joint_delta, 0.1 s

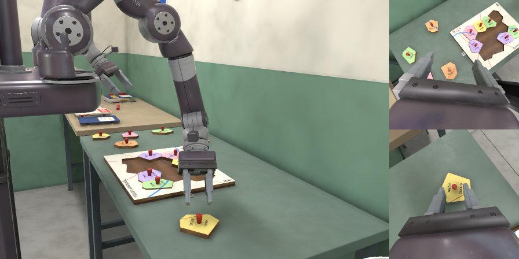R joints 4 35 83 47 121 -48 161, 321 -351 62, -25 -62 -74, -93 37 1, 42. L joints 58 29 14 135 84 43 -8, 319 319 252, 55 -40 -73, -69 -71 -13, 94. Torso joints 831. Base. Camera -36 -1005 431, 45 86 -25, 89 -46 2

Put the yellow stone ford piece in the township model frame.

R524536501474468505511500 B500500500
